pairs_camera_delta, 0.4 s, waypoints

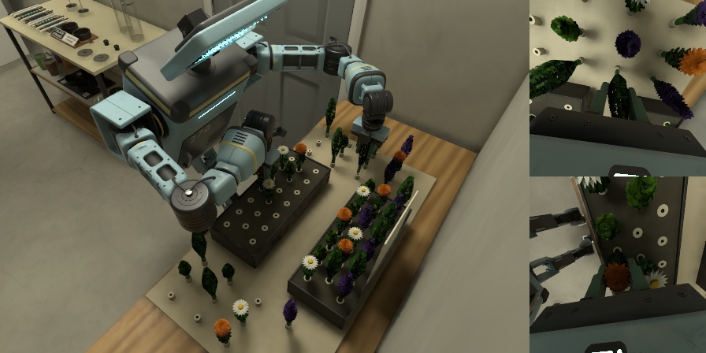R -13 -8 1153, 0 67 75, 80 45 -40, 36. L 343 -84 1228, 1 66 75, 79 45 -41, 32. Base. Camera 1014, -1 -67 -75

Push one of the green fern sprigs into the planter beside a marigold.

R: position x=+0 y=+3 z=+2 rotation rx=+0.0 ry=-0.1 rz=+0.1 grip=+17 | L: position x=-22 y=-28 z=-40 rotation rx=+0.0 ry=+0.1 rz=+0.0 grip=-2 | base forward=+0 left=+0 turn_left=+0.0
